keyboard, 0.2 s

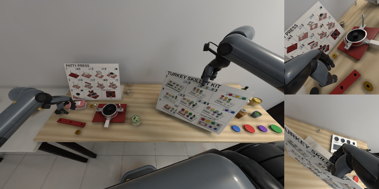R 334 342 392, -22 88 -42, 38 47 79, 0, tips 17 38 123, 24 52 124, 6 51 123, -14 43 56. L -463 516 331, -3 98 -17, -32 -17 -93, 24, tips 17 -27 123, 25 -67 124, 6 -67 124, -13 -40 66. Base. Camera 645, 0 74 67, 100 0 0

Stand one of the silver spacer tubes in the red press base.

R> d18 f6 s14 e2
